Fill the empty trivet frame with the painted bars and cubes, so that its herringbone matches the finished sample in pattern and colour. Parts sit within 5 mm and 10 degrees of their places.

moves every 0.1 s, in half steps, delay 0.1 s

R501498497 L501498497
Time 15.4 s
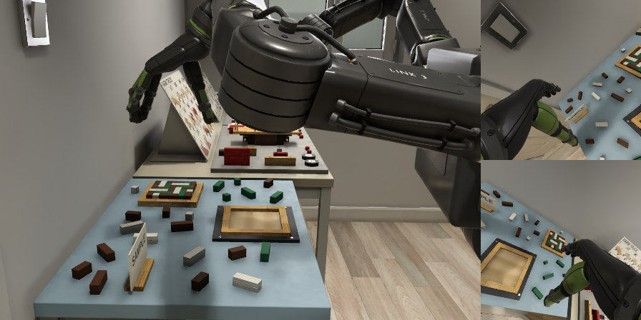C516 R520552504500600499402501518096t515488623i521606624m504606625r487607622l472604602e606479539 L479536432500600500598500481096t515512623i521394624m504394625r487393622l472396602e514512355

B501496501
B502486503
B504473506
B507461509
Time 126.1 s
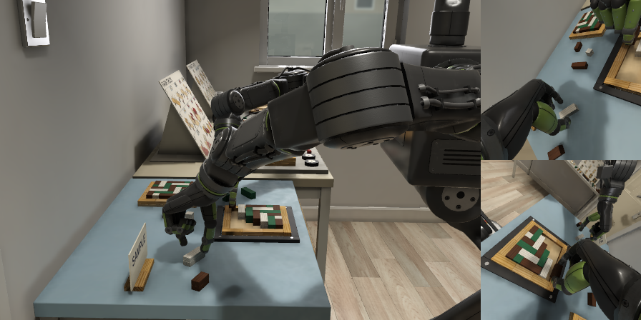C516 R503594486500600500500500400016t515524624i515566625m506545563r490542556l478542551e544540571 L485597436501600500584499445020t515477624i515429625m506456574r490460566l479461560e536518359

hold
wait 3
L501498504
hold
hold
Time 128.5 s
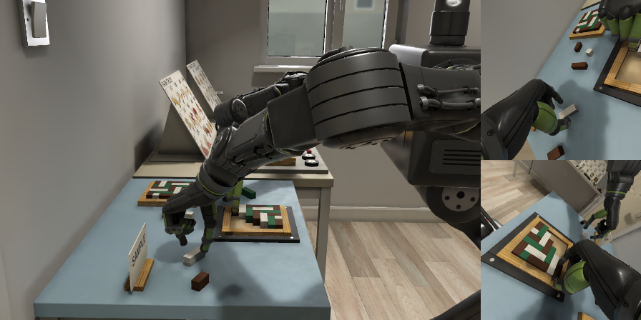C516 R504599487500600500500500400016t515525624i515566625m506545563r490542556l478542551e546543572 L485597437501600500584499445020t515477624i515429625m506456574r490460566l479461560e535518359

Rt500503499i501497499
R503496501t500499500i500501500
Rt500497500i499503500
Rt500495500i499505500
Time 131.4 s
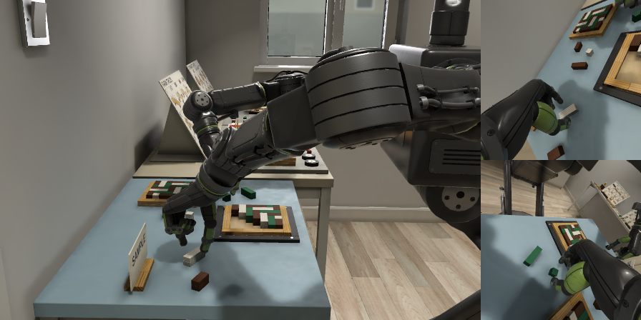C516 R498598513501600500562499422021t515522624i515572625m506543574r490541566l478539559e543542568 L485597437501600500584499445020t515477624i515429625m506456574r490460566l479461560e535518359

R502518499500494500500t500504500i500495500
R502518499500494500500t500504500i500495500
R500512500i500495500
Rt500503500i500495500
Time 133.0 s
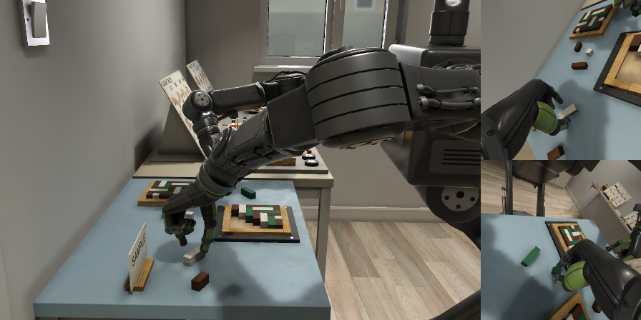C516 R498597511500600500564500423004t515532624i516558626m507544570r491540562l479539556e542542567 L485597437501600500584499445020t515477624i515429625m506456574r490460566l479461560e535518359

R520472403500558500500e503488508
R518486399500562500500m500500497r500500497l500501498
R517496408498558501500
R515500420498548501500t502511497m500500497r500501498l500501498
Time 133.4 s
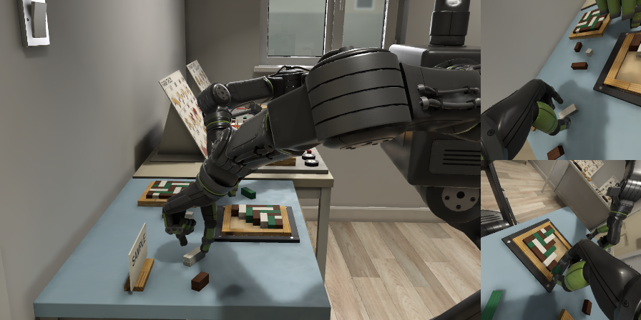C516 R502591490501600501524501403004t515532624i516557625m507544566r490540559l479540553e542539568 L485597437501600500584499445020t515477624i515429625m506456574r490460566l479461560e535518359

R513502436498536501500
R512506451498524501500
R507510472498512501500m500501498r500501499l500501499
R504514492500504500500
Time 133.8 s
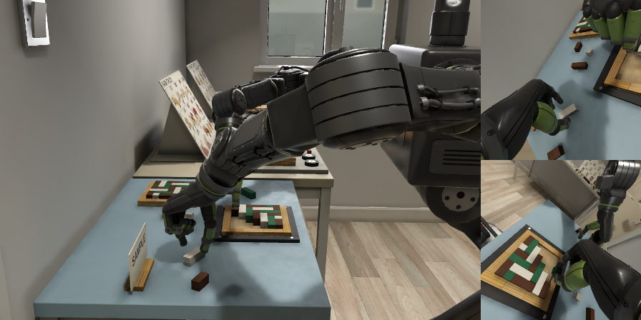C516 R504592477501600500500500400004t515532624i516557625m507544564r490541557l478541552e541539566 L485597437501600500584499445020t515477624i515429625m506456574r490460566l479461560e535518359

R503510501
Rr499501499
hold
hold
R503510501
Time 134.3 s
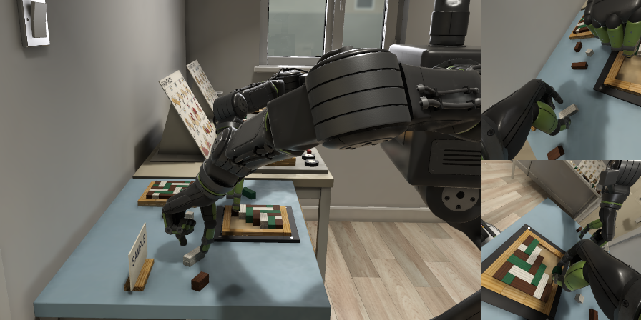C516 R505594477501600500500500400005t515532624i516557625m507545562r490542556l478542551e540540565 L485597437501600500584499445020t515477624i515429625m506456574r490460566l479461560e535518359

R503522503e503508501
R503522503e499504498
R501514502
R498508501
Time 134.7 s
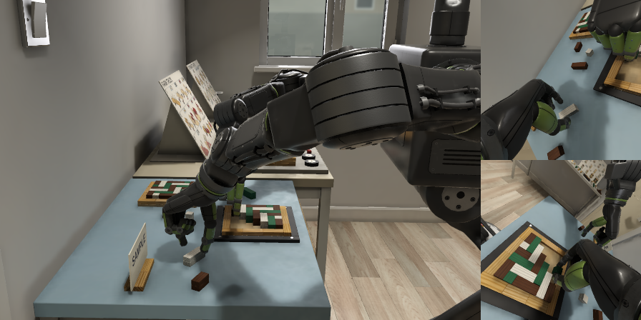C516 R505598477501600500500500400005t515532624i516557625m507545562r489542556l478542551e540541565 L485597437501600500584499445020t515477624i515429625m506456574r490460566l479461560e535518359

R496504501
R496500501
hold
hold
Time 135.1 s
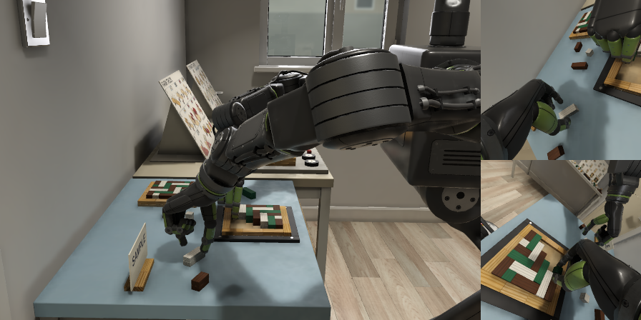C516 R504599477501600500500500400005t515532624i516557625m507545562r489542556l478542551e540542565 L485597437501600500584499445020t515477624i515429625m506456574r490460566l479461560e535518359

R503498501
Rt501509498i501492498
R502498499t500503499i500497499
Rt500499500i500501500
R502496499t500496500i500503500
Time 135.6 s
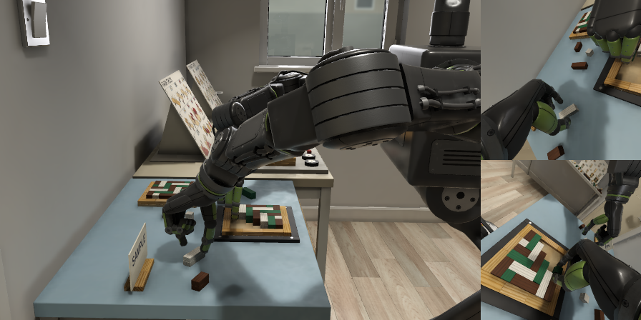C516 R504599477501600500500500400005t515532624i516558626m507545562r489542556l478542551e540542565 L485597437501600500584499445020t515477624i515429625m506456574r490460566l479461560e535518359

R502496499503500501500t500495500i500504500
R502494495518500502500
R502494493532500501500t501500500i499504500m500500502r500498502l500499501
R502494493540500500500t500502500i499503500m500499507r500498506l500499503
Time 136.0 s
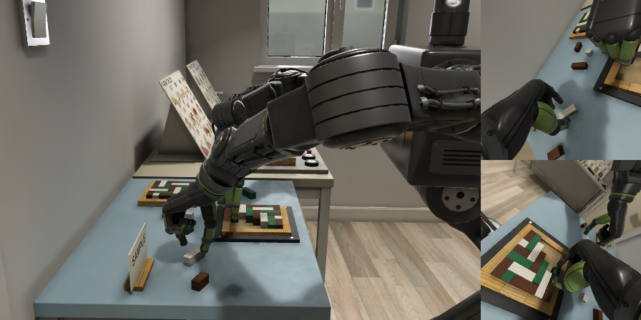C516 R504599476500600509500509400012t515526624i516562626m507545562r489542556l478542551e539540563 L485597437501600500584499445020t515477624i515429625m506456574r490460566l479461560e535518359

R502494495538500499500t500502500m500500506r500500505
R502494506523500500500i500501500m500497506r500500504l501498506
R502496518509500501500m500498504l501499503
R505498526m500499504r500500502l500500503
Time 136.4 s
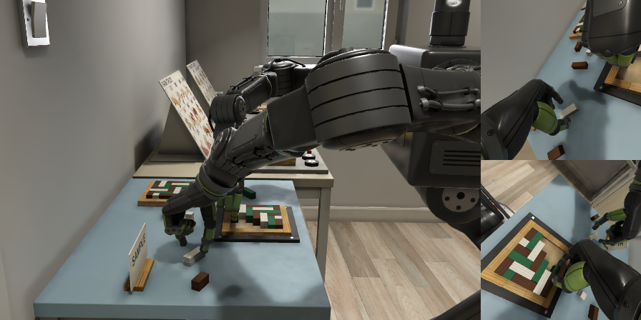C516 R504598477500595531500531405011t515528624i515565626m507543570r490541562l478540556e533533553 L485597436501600500584499445020t515477624i515429625m506456574r490460566l479461560e535518359

R505498524r500500502l500500502
R504498518l501499502
R503498514m499501502r500500502l501499502
R503498509
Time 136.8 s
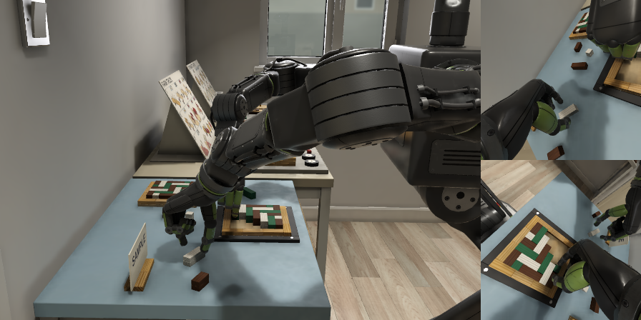C516 R504598482500595531500531405011t515528624i515565626m507543573r490541564l478539559e534532556 L485597437501600500584499445020t515477624i515429625m506456574r490460566l479461560e535518359

Rr500500502
R502498499r500499501
R502498493
hold
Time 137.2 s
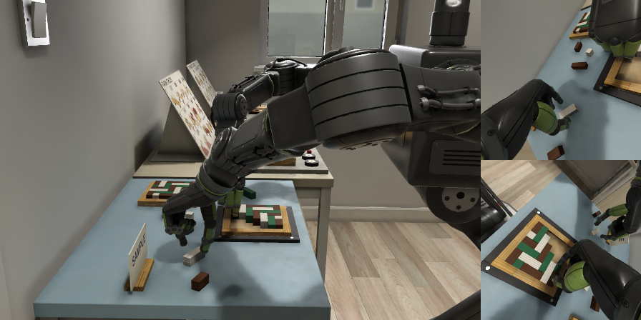C516 R504598482500595531500531405011t515528624i515566626m506543574r490540566l479539560e535532557 L485597437501600500584499445020t515477624i515429625m506456574r490460566l479461560e535518359

hold
hold
R492482503500502500500t500495500i500505500
R479470506498510501500t500494500i500506500e497480497
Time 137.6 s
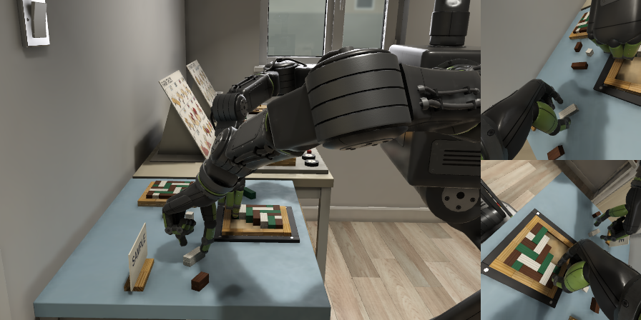C516 R504598481500595531500531405011t515528624i515566626m506543574r490540566l479539559e534533557 L485597437501600500584499445020t515477624i515429625m506456574r490460566l479461560e535518359

R454476508492534501500
R436488513488556502500
R432494517487568505500
R438498517486572507500
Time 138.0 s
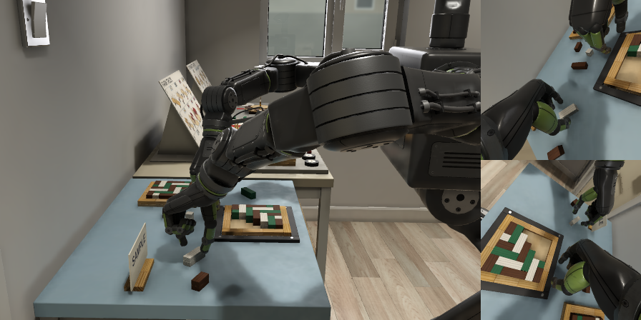C516 R493594483507597524471525408020t515523624i516571626m506543574r490540566l479539559e535530557 L485597437501600500584499445020t515477624i515429625m506456574r490460566l479461560e536519359

R444498514486572509500
R447498513488570509500e501490502
R447498513489570510500e499490498
R447498511492570514500
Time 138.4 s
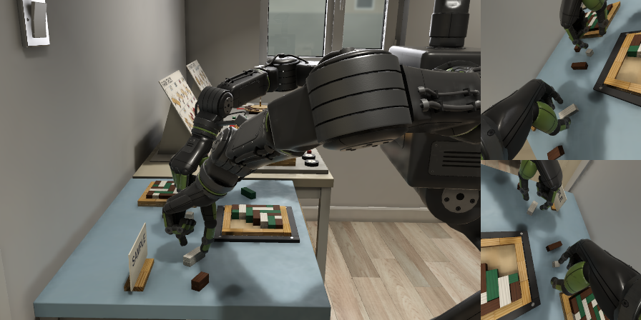C516 R481594485511599510427515434020t515523624i516571626m506543574r490540566l479539559e536530560 L485597437501600500584499445020t515477624i515429625m506456574r490460566l479461560e536518359

R445500512495570515500
R444502510495568515500
R450506510496556512500
R460510508497540510500
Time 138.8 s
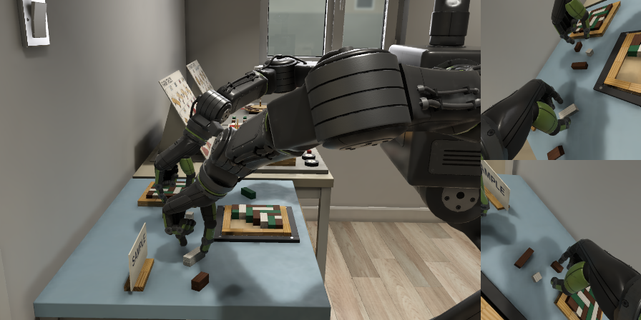C516 R468594487503600501403504477020t515523624i516571626m506543574r490540566l479539559e534530556 L485597437501600500584499445020t515477624i515429625m506456574r490460566l479461560e535518359

R477512506500522504500
R492514503501508502500
R503510501
hold
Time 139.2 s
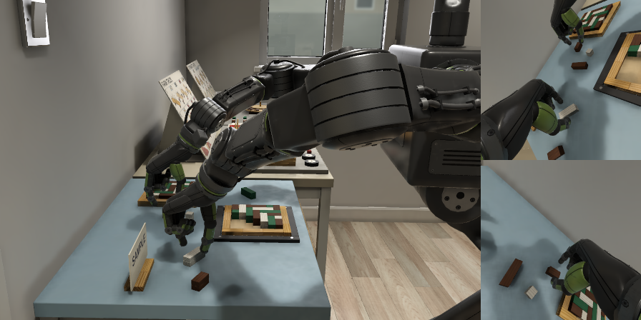C516 R463598488501600501400501491020t515523624i516571626m506543574r490540566l479539559e532533552 L485597437501600500584499445020t515477624i515429625m506456574r490460566l479461560e536518359

R503498501
hold
Rt500505500i500494499
R503508501
R504518500500502500500t500505500i500494500
R503518503t500504500i500496500
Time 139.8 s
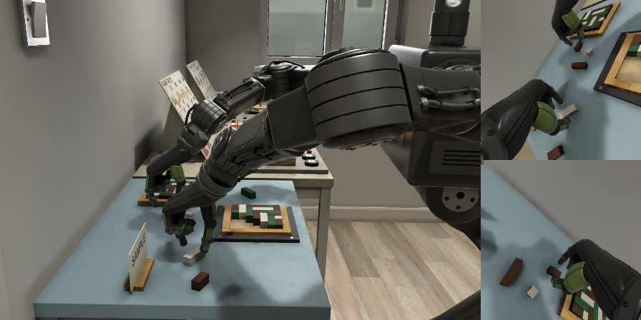C516 R463598488500600501400500491015t515526624i516567625m506543574r490540566l479539559e532534552 L485597437501600500584499445020t515477624i515429625m506456574r490460566l479461560e536518359

R503512501t500504500i500496500
R503506501t500504500i500495500
R503500501t500504500i500496500
Rt500504500i500495500
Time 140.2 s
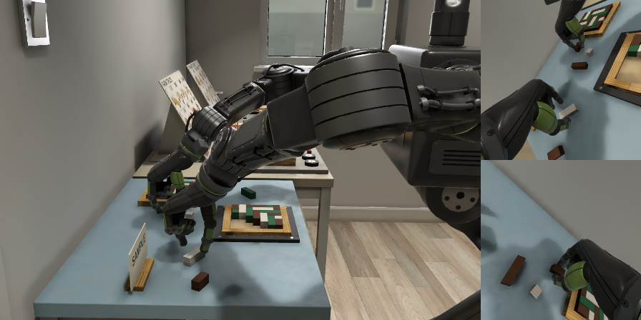C516 R464602488501600501400501492009t515530624i516563625m506543574r490540566l479539559e532536551 L485597437501600500584499445020t515477624i515429625m506456574r490460566l479461560e536518359

Rt499504500i500495500
Rt500502499i500496499
Rt500507497i501493497m500500498r500501498l500501498
Rt501511496i502489496m500500497r500500497l501500497
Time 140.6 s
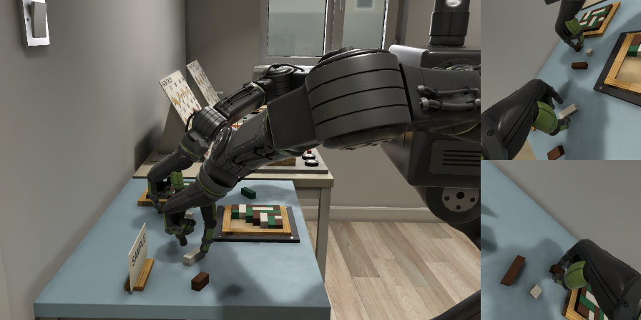C516 R464602488501600501400501492005t515532625i515560626m506543574r490540566l479539559e532536551 L485597437501600500584499445020t515477624i515429625m506456574r490460566l479461560e536518359

Ri502490496l501501497
R503494501t501511497m500500497r500500497l501501497
R506478500500496500500m500500497r500500497e499480503
R514458497500490500500m500500497l500500498
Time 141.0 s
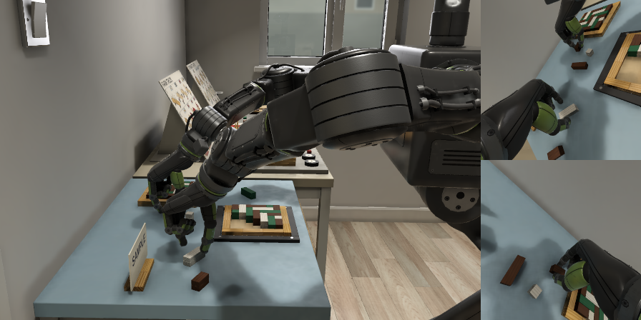C516 R464602488501600501400501492003t515533624i516559625m506544572r490540563l479539557e532536551 L485597437501600500584499445020t515477624i515429625m506456574r490460566l479461560e536518359

R540452487498468501500m500500497r500501497l500500498
R566460478498442501500
R573472477500430500500t502511497m500500497r500501497l500501498
R570484476500426500500e520484537
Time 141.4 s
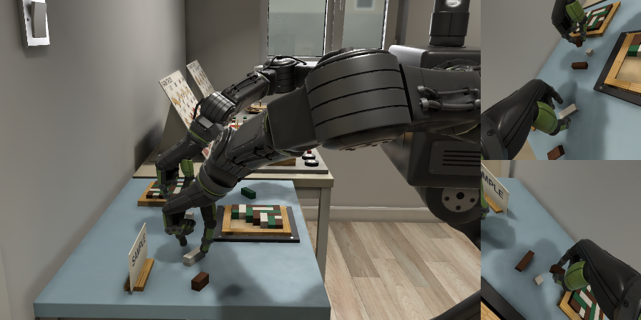C516 R470594486500600500403500475004t515533624i516559625m506544568r490541560l479540554e535530558 L485597436501600500584499445020t515477624i515429625m506456574r490460566l479461560e536518359

R568492475500426500500m500500497r500501498l500501498
R566496478499426498500
R566500478499426498500m500501498r500501499l500501499
R568498477497428499500
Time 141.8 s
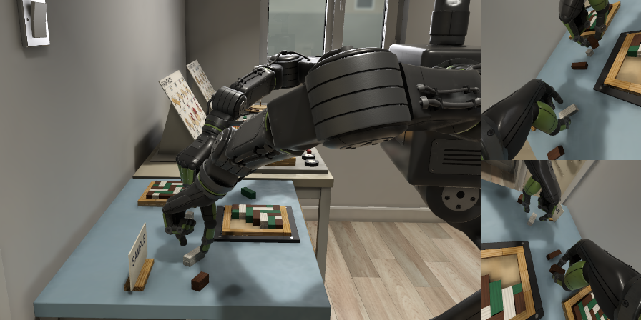C516 R484591481500600501430501429003t516533624i516559625m506544565r490542557l478541552e538528564 L485597437501600500584499445020t515477624i515429625m506456574r490460566l479461560e535518359

R570498476497430499500
R568500477500434500500
R561504480500448500500
R548508485500464500500e494508489
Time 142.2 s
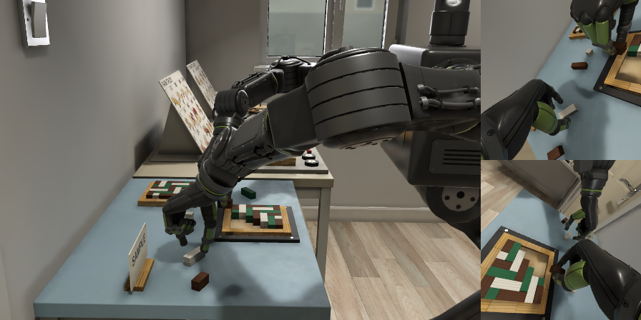C516 R500591475500600500481500402004t516533624i516559625m506545564r490542557l478542551e539532565 L485597437501600500584499445020t515477624i515429625m506456574r490460566l479461560e535518359

R527512492500480500500e495506491
R510512498
R504508500499500498500
hold
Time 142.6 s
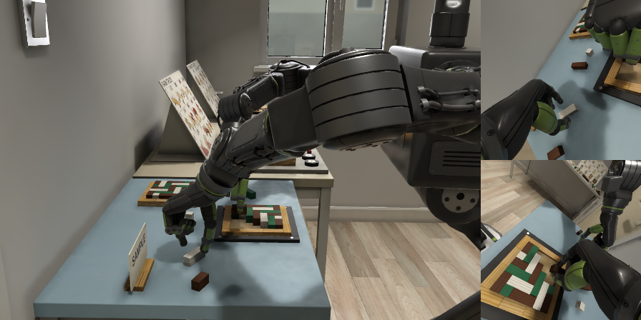C516 R507594473500600500499500400004t516533624i516559625m506545564r490542557l478542551e538534564 L485597437501600500584499445020t515477624i515429625m506456574r490460566l479461560e536518359

hold
hold
R501512504 L503506501
R501522504500502500500 L503512501501498502500
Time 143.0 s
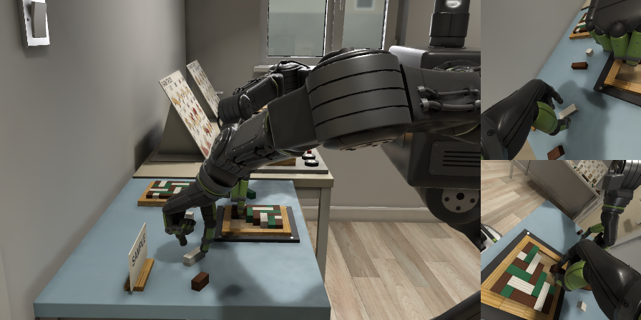C516 R507594473501600500498500400004t516533624i516559625m506545564r490542557l478542551e538535564 L485597437501600500584499445020t515477624i515429625m506456574r490460566l479461560e536518359

R501522504 L503516501
R501512502 L503514501
R498508501 L503508501
R494504502 L501502502
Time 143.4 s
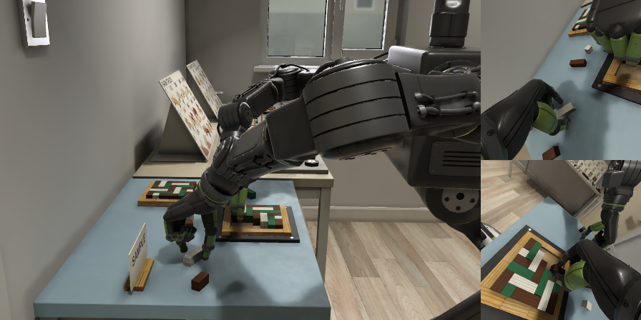C516 R507599473501600500497500400004t516533624i516559625m506545564r490542557l478542551e539537564 L485601437500600500584500446020t515477624i515429625m506456574r490460566l479461560e535521359

R496500501 L500500500
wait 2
L503498501
Rt501508498i501493498m500500499r500501499 Lt500495500i500504500
R502498499t500503499i500497499m500500499r500500499
